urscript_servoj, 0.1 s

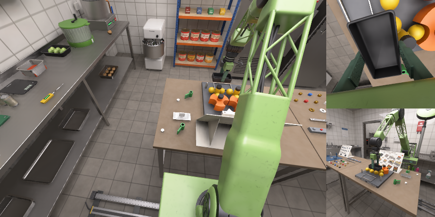R joints 8 42 97 0 42 81, 886 -118 158, -1 0 -100, -100 -1 1, 69. Torso joints 715. Base. Camera 16 205 772, 64 9 -77, 13 -99 0
servoj([0.1417, 0.7376, 1.6845, 0.0008, 0.7293, 1.4155])
rq_move(85)
set_torso([0.715])
set_base([0.000, 0.000, 0.0000])

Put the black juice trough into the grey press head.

servoj([0.1743, 0.8011, 1.6070, -0.0021, 0.7383, 1.3936])
rq_move(99)
set_base([0.000, 0.000, -0.0003])
